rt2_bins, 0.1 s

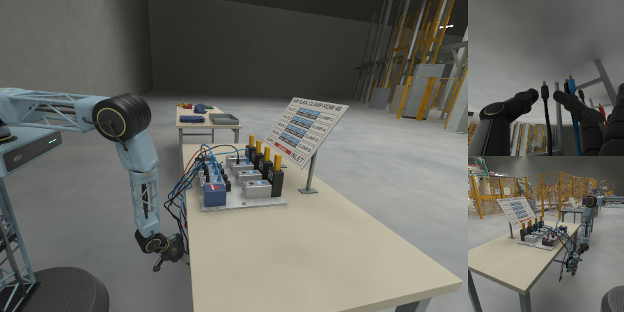R 694 -19 528, 50 39 -77, -59 81 3, 26, tips 0 -26 176, 30 125 157, 0 23 179, -30 124 157. Base. Camera 681 -839 1309, 24 92 -32, 97 -23 5

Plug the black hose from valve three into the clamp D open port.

0 128 128 128 128 128 128 229 128 128 128 128 128 128 128 128 128 128 128 128 128 128 128
